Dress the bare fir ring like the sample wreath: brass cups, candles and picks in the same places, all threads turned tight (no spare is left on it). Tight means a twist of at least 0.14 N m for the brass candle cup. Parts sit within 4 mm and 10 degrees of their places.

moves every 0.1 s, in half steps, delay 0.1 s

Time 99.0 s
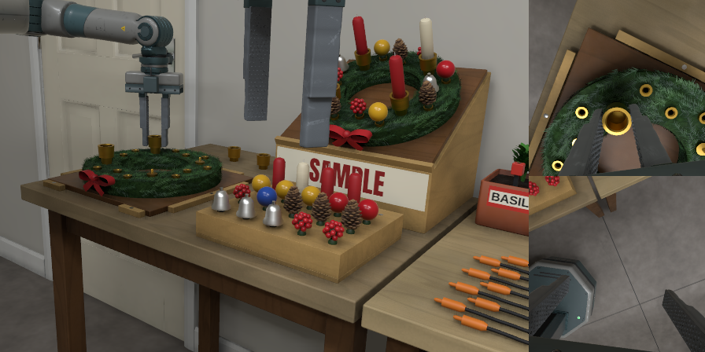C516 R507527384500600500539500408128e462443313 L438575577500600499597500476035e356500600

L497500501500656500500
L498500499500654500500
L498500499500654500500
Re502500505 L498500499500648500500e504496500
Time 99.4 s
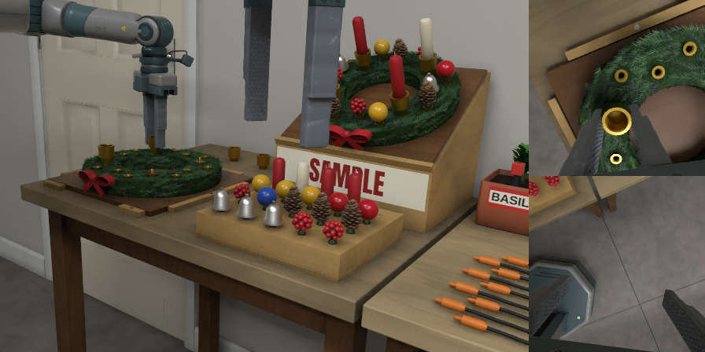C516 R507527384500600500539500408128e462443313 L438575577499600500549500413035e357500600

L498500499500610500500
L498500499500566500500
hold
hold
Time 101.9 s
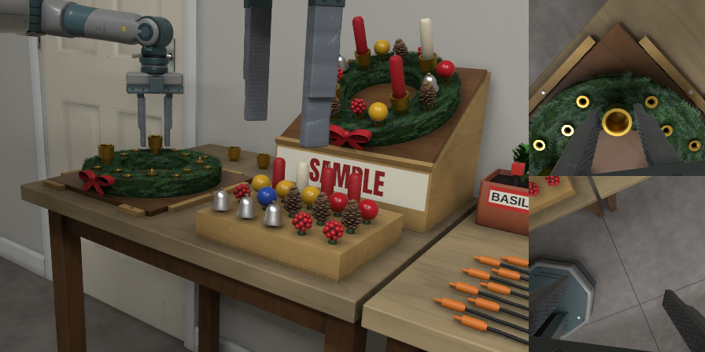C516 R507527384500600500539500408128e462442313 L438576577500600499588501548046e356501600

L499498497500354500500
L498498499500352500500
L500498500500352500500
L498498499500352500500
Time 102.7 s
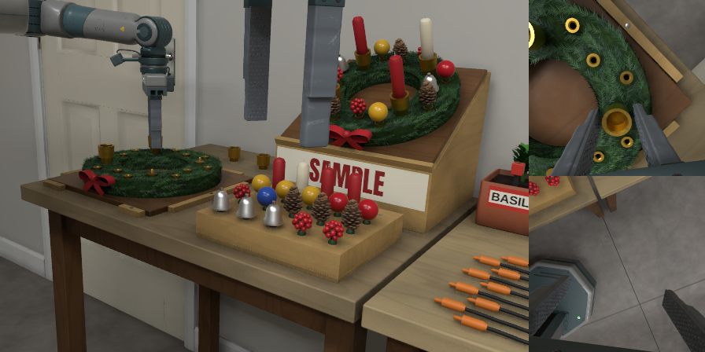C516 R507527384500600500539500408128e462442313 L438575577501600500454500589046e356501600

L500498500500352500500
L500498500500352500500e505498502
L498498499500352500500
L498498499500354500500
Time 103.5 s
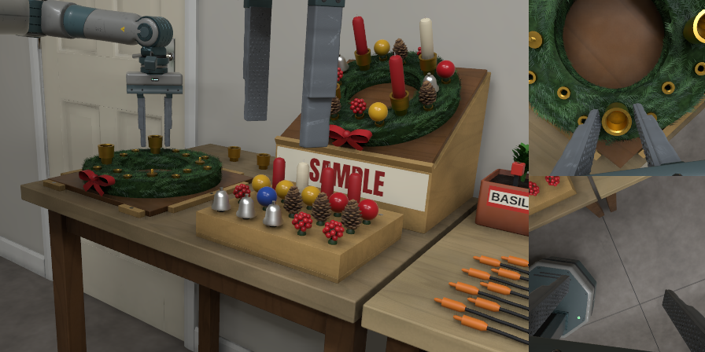C516 R507527384500600500539500408128e462443313 L438575577500600500406500466046e356501600

hold
L498498499500490500460
L498498499500496500460
L498498499500498500460
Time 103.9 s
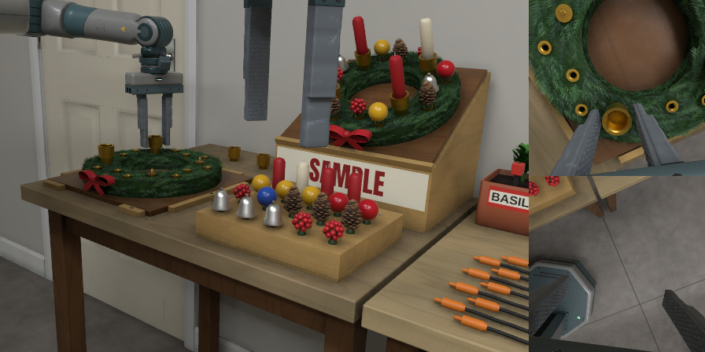C516 R507527384500600500539500408128e462443313 L438575577500600500418500442044e356501600

L498498499500500500490
L498498499500508500490
L498498499500540500490
L498498499500580500500
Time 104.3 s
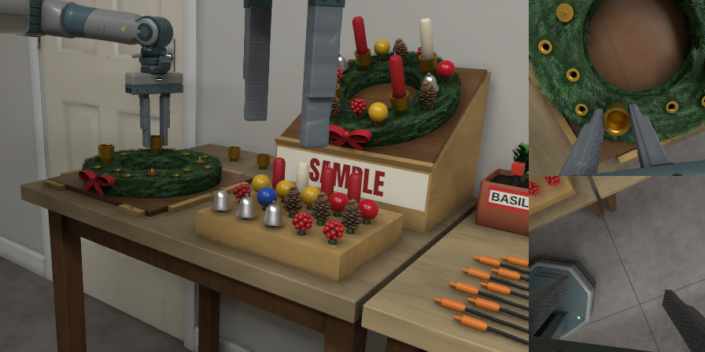C516 R507527384500600500539500408128e462443313 L438575577500600500418500443034e356501600

L498498499500612500500
L498498499500628500500
L499498497500634500500e504498502
L499498497500636500500
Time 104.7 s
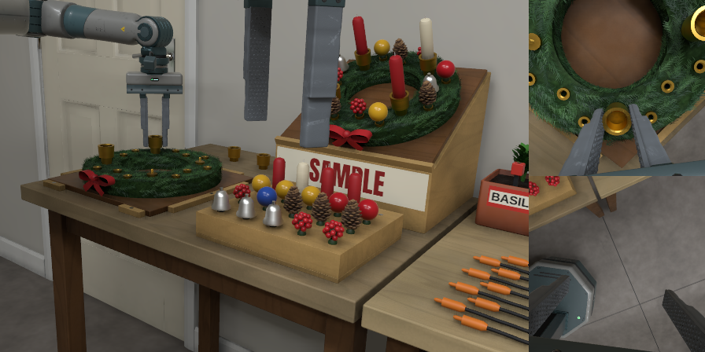C516 R507527384500600500539500408128e462443313 L438575577500600500400500494034e356501600

L499498497500638500500
L498498499500638500500
L498500499500638500500e502498501
L498500499500638500500
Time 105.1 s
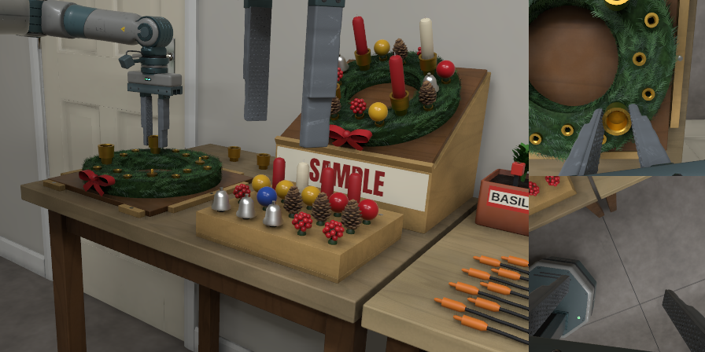C516 R507527384500600500539500408128e462443313 L438575577500600500416500554034e356501600

L498500499500638500500
L498500499500632500500
L498500499500598500500
L498498499500560500490
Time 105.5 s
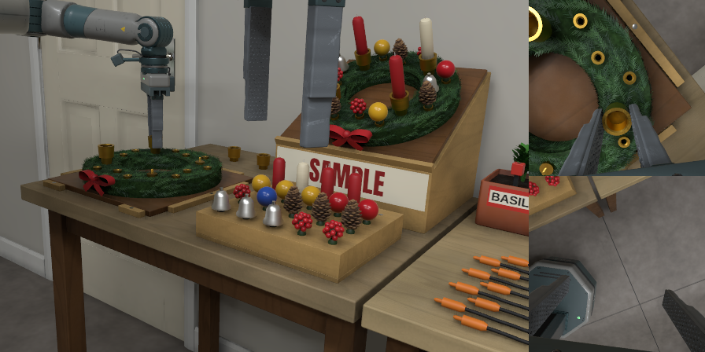C516 R507527384500600500539500408128e462442313 L438576577500600500479500598035e356501600

L498498499500528500490
L498498499500512500490
hold
hold
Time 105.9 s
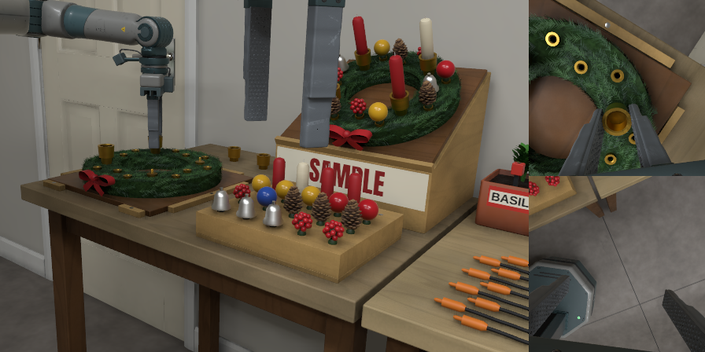C516 R507527384500600500539500408128e462442313 L438576577500600500497500600034e356501600

hold
hold
L498498499501522498500
Re502500505 L498498499500540500500e500494500
L498498499500542500500
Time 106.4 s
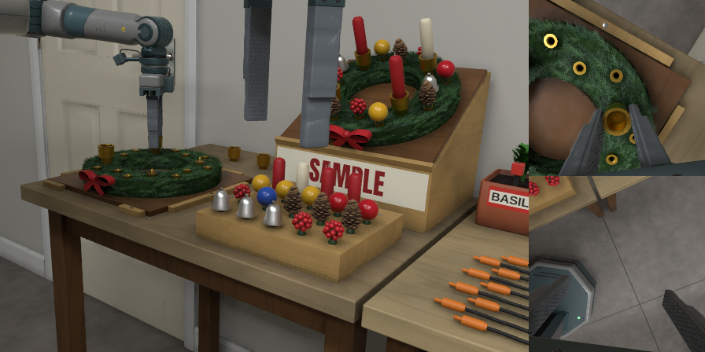C516 R507527384500600500539500408128e462442313 L438576577500600500505500600034e356501600

hold
hold
hold
hold
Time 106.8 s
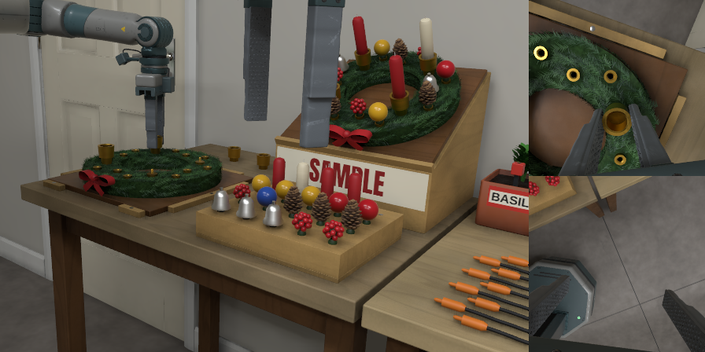C516 R507527384500600500539500408128e462442313 L438576577500600500516500599034e356500600

L498498499
L498498499500504500512
hold
hold
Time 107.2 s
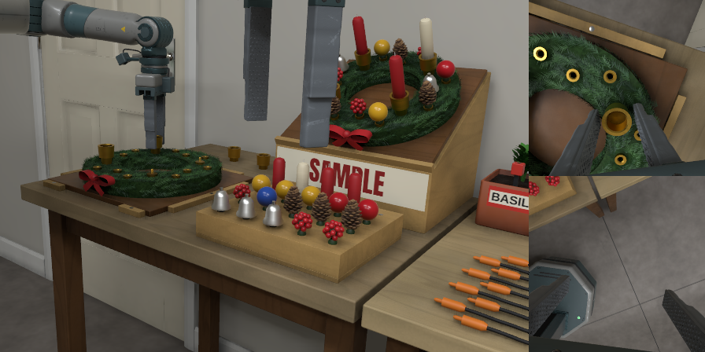C516 R507527384500600500539500408128e462442313 L438576577500600500517500599046e356500600

hold
L498496499
L498486499
L498472499
L502446501
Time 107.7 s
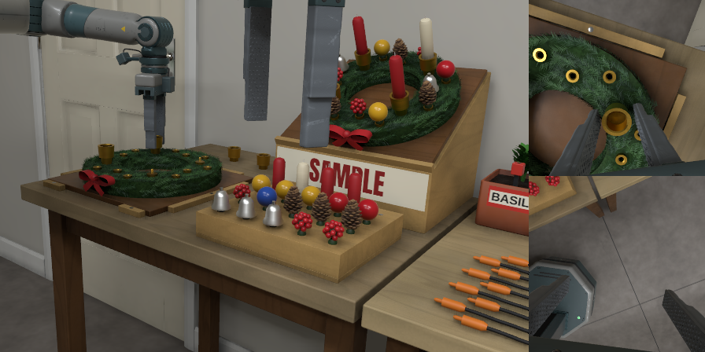C516 R507527384500600500539500408128e462442313 L438575577500600500518500598046e356500600

L512428508
L542438530
L573462552500498500510
L601498574e588492494
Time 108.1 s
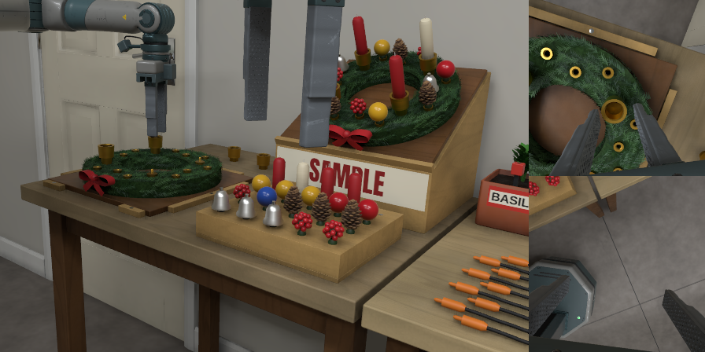C516 R507527384500600500539500408128e462442313 L441566579500600500518500598046e360498600

L616522585
L620536589501498498500
L622542590
L622546590
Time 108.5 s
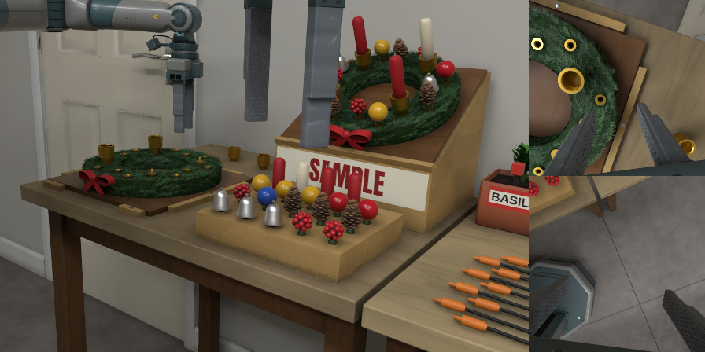C516 R507527384500600500539500408128e462443313 L456568590500600499517501599056e371498599

L620548589503498499500
L611544580
L596538569503496499500
L571528552
